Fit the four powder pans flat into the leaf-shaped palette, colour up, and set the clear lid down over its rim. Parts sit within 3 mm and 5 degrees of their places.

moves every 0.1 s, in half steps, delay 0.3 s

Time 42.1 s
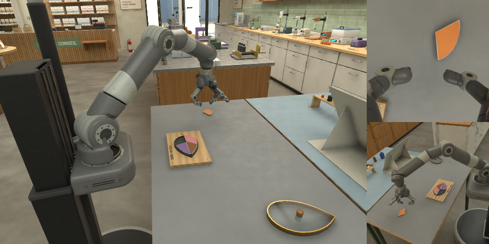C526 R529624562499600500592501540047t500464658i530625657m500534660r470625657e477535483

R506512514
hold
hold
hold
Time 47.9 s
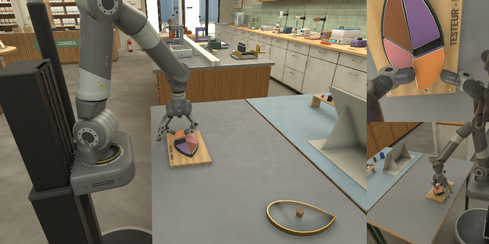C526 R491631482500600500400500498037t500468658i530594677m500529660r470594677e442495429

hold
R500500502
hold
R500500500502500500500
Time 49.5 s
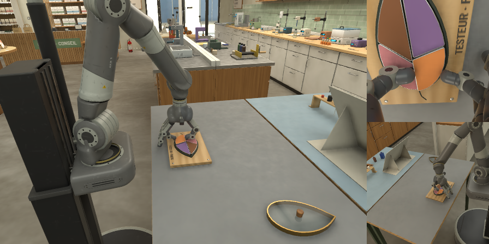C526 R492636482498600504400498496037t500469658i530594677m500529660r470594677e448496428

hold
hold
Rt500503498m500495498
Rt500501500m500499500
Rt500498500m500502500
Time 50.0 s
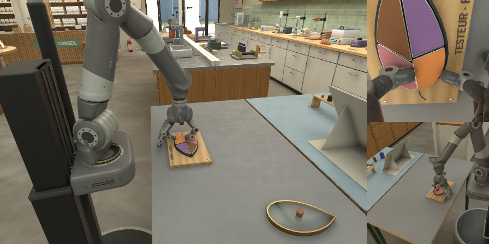C526 R492636482498600504400498496037t500469658i530594677m500529660r470594677e448496428

Rt500497500m500503500
hold
hold
hold
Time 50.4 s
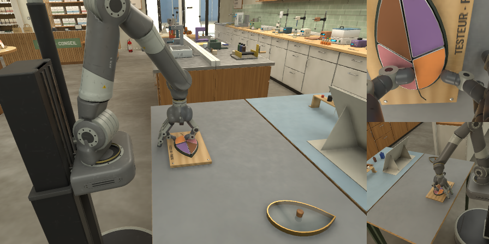C526 R492636482498600504400498496040t500468658i530594677m500531660r470594677e448496428

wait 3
R502490498t500506500i500530480m500495500r500530480
R506480492500504500500
R516470478500510500500m500495500
R531462461500516500500t500501499i500508494m500498499r500508494
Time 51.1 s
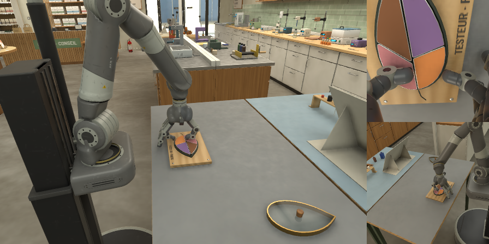C526 R492635482498600504400498496042t500467658i530601674m500532660r470601674e447495428

R549462439498524500500t500502499i500499502m500495498r500499501
R563466421498530500500t500499500i500501500m500498500r500501500
R574472411498536500500t500501500i500498502m500495499r500498502
R578476403498538500500t500500501i500501498m500499500r500502499
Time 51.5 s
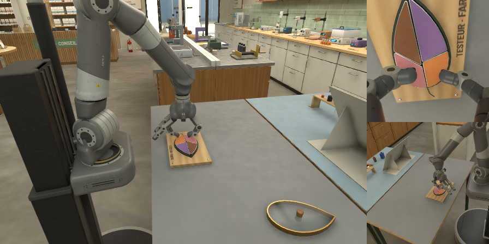C526 R499628473499600504400498508032t500471657i530624657m500526659r470624658e439494427

R580480401498540500500t500501500m500501500r500501499
R580484399498540500500i500502498m500502501
R582488399498540500500i500503497m500502501r500502498
R582490399496542498500i500503497
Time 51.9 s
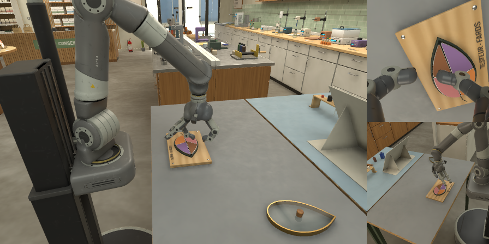C526 R516622452499600504407498536029t500471658i530621660m500524659r470624658e441494423

R582492399496542498500i500505496
R582494401498540500500i500503497
R582496401498540500500
R582498399496540500500i500505496e555528455
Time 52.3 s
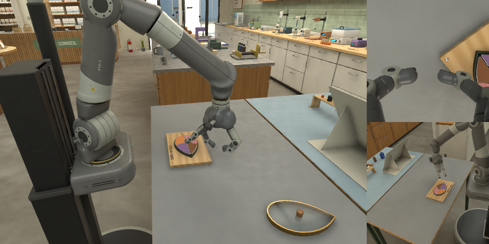C526 R534619430500600503423498563030t500472658i530620661m500525660r470623659e451497416

R580498399496540498500i500503497
R582500399498540498500
R582502401498540500500i500505496
R580506403498540500500i500505496
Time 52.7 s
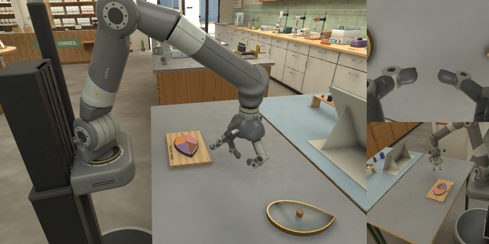C526 R552619407500600502446499584030t500472658i530621660m500525660r470623659e464503406

R576508407498538498500
R571508415498536498500i500503497
R559510429498528500500
R547514445498522500500
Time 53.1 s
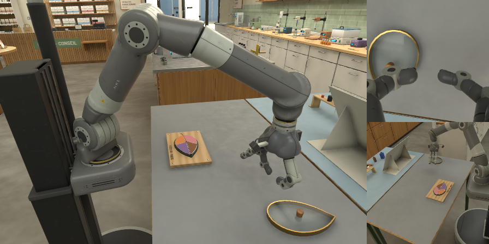C526 R569620385500600501474499597030t500472658i530623658m500525660r470623659e479514398

R529514467498514498500
R516512484498506498500
R506506494498502498500
hold
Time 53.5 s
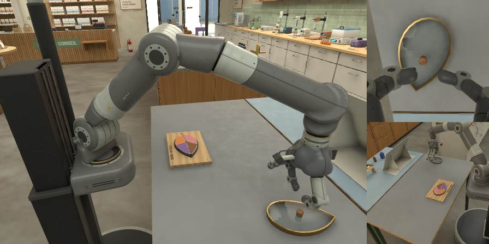C526 R580623372499600501492499600030t500472658i530625657m500525660r470623659e488524393

hold
hold
R500504502
R500512502500498500500
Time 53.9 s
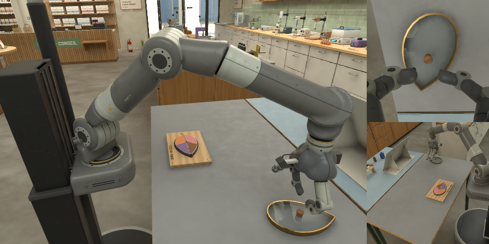C526 R581623372500600500493500600030t500472658i530625657m500525660r470623659e489525393

R498526502500496500500
R498536502500494498500
R500538502500494498500
R500534502500494498500
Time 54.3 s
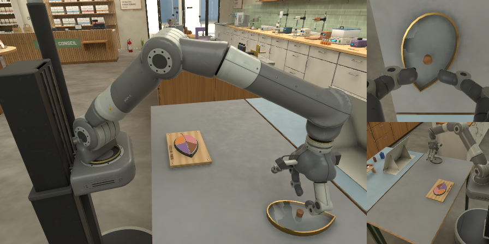C526 R580626372500600500491500600030t500472658i530625657m500525660r470623659e490525393

R500526502
R498518500
R498516500
R500518500
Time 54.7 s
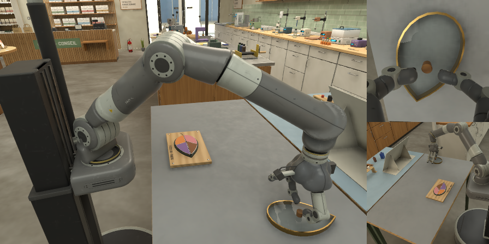C526 R580634372501600500487500599030t500472658i530625657m500525660r470623659e491527392

R500514500
R500508500
hold
hold
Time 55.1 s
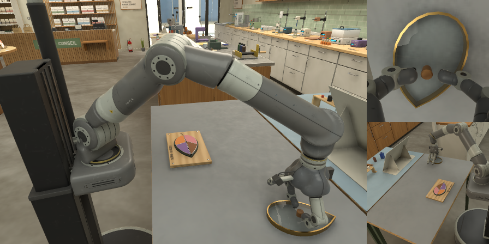C526 R580638372501600500487500599030t500472658i530625657m500525660r470623659e491528391

hold
Rt500508500m500495500r500502498
Rt500510500
Rt500504500m500495500
Rt500499500m500495500
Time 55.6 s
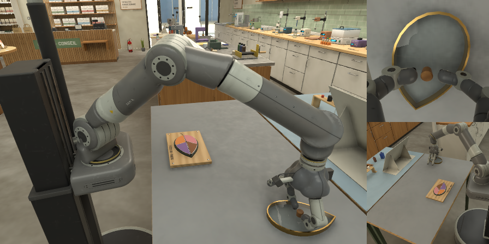C526 R580638372501600500487500599028t500473658i530625657m500525660r470623659e491528391

Rt500496500m500495500
Rt500499499m500498499
Rt500504498i500496504m500495497r500500499
Rt500508497i500493506m500490495r500497503
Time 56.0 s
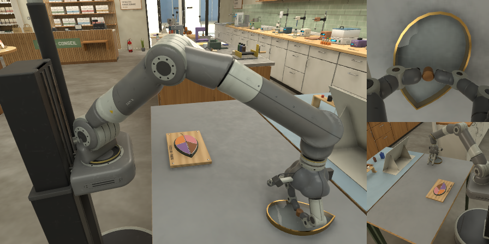C526 R580638372501600500487500599018t500477658i530625657m500518660r470622659e491528391

Rt500509497i500493506m500488494r500493505
Ri500492506r500493505
R500496500t500508497i500492506m500489495r500492506
R500490500i500492506m500488495r500492505
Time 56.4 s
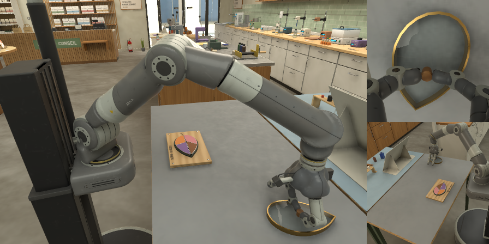C526 R580638372501600500487500599013t500479657i530619662m500516659r470617663e491528391

R500482502i500492505r500492505
R496478504i500492505m500488494r500494504
R488472516500506500500i500492505m500489494r500493504
R475466532500512502500t500506497i500492504m500490495
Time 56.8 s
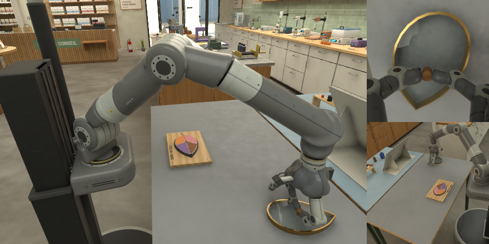C526 R580636372501600500487500599013t500480657i530610669m500516659r470607670e491527391

R459460553500518502500i500494503r500497501
R441462573500526500500i500496502r500497501
R427468587500534500500i500496502m500491495r500497501
R420474597502536502500r500496502
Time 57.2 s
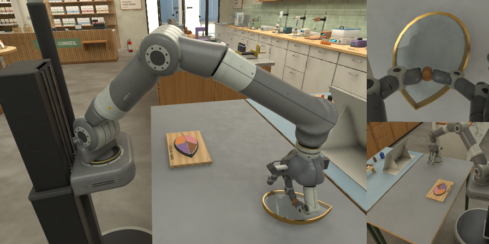C526 R575629379500600500496500600013t500480657i530600674m500516659r470600674e485520396

R418480601502536502500r500496502
R418484601500538502500i500498501
R416488603500538502500
R418490603502538502500
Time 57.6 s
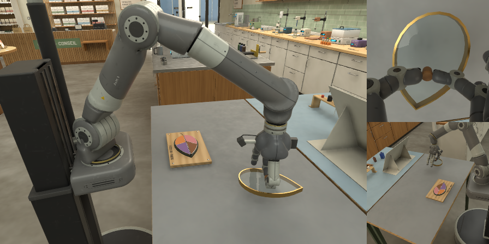C526 R558623400501600500522500597013t500480657i530596676m500516659r470596676e471506408

R418492601502538502500
R418496603502538502500
R418498603500538502500
R416500603500538502500
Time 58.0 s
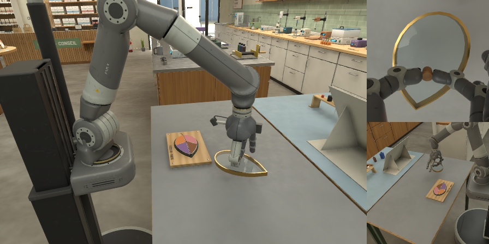C526 R540621423501600499550500587013t500480657i530595676m500516659r470595676e456498419

R416502601502538502500
R416506601502538502500
R422510599502538502500
R426514595502536502500
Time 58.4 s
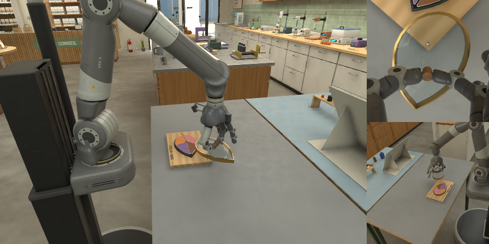C526 R521621446501600499573500568013t500480657i530595676m500516659r470595676e443495426

R435516581502530500500
R447520565502524500500
R465520545502516502500
R482520524502508502500
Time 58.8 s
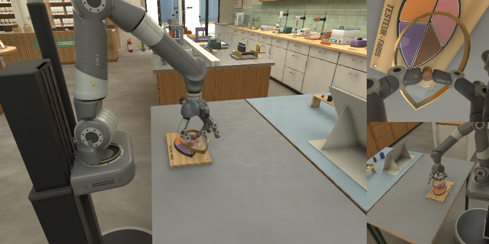C526 R505624466501600499589500546013t500480657i530595676m500516659r470595676e436494429

R492516510
R498512502
R500508500500500500500
R500504500
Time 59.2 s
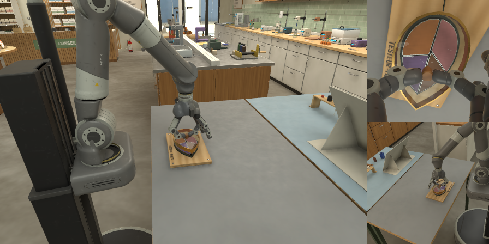C526 R499629473500600499592500539013t500480657i530595676m500516659r470595676e439494430

hold
hold
R500504498502502500500
R498508498
R498510498
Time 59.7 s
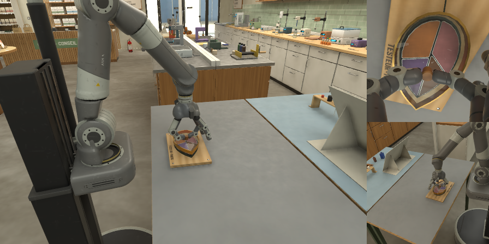C526 R499630473500600499592500539013t500480657i530595676m500516659r470595676e440494431

R500510500
R502510500
R500510500
R500510500
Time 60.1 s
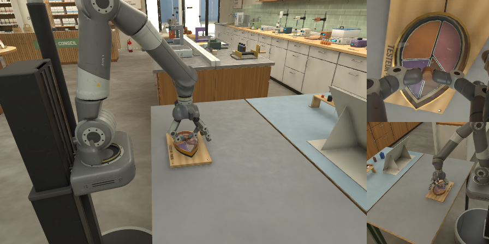C526 R499632472500600500592500538013t500480657i530595676m500516659r470595676e441494431

R500508500
R500504500
hold
hold
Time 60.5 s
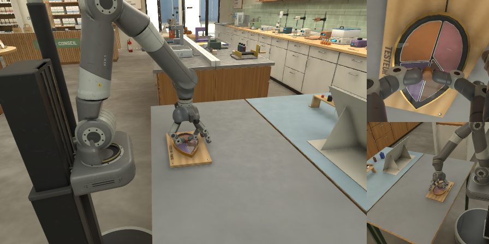C526 R499634472500600500592500538013t500480657i530595676m500516659r470595676e443495431

Rt500503499m500495498
Rt500501500m500499500
Rt500498500m500501500
Rt500497500m500502500
Rt500496500m500503500
Rm500503500
Ri500504498m500503500r500504498
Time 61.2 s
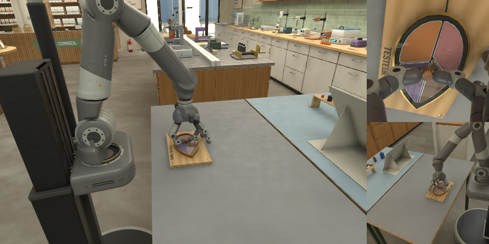C526 R499634472500600500592500538016t500478658i530595676m500518660r470595676e443495431

Ri500516491r500516491
Ri500517490m500502500r500517491
Ri500516490r500516490
R500496500t500493500i500515489m500508500r500513490
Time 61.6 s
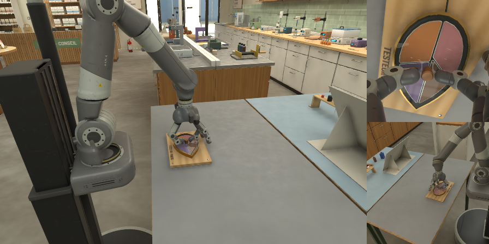C526 R499634472500600500592500538022t500475658i530600674m500521660r470600674e443495431

R500490500t500487502i500512491m500513502r500509492
R500484500i500508493r500509493
R500480500r500506495
R498470502i500501499m500503500
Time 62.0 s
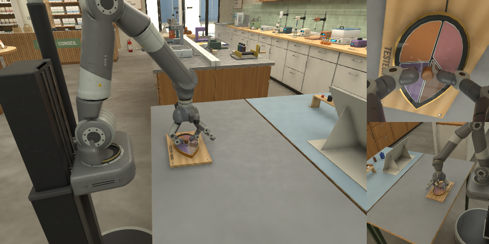C526 R499633472500600500592500538034t500470658i530620661m500528660r470619662e442495431

R498456504i500503497
R496440510i500503497r500503497
R492426518i500505496
R490426524
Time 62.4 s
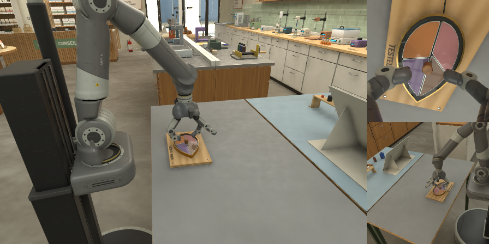C526 R499626473500600500592499538049t500462659i530621661m500535662r470621660e436494430

R490438522i500505496
R494454518i500504496r500504496
R496472512i500502498
R496486508
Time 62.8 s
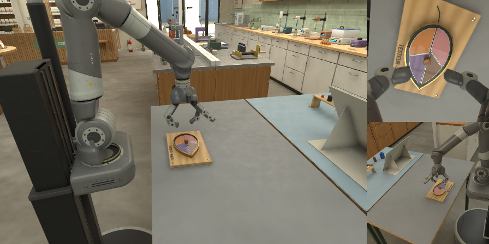C526 R497611477501600500592499538050t500462660i530623659m500535662r470622659e426493428

Rr500503497
R500498500
Rr500503497
hold
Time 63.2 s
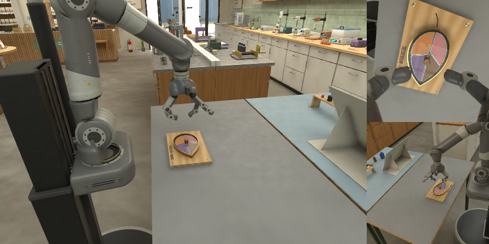C526 R496607479500600500592500538050t500462660i530625657m500535662r470622660e424493428

hold
hold
Rr500503497
hold
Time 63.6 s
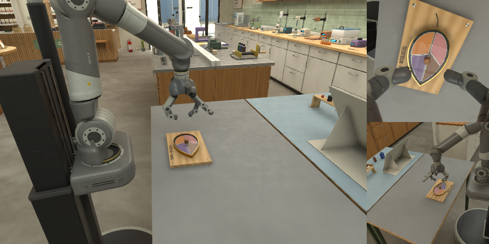C526 R496607479500600500592500538050t500462660i530625657m500535662r470621660e424493428

hold
Rr500503497
hold
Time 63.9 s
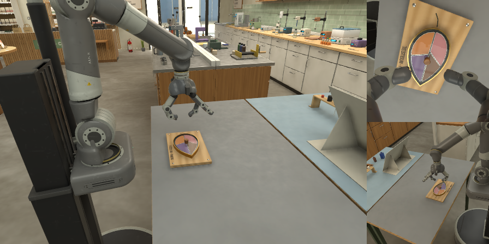C526 R496607479500600500592500538050t500462660i530625657m500535662r470620661e424493428

Rr500503497
Rr500503497
Rr500503497
Rr500503497
Rr500503497
Rr500504496
hold
Rr500506495
hold
hold
Rr500505496
Rr500505496
Rr500505496
Rr500504496
Rr500503497
done
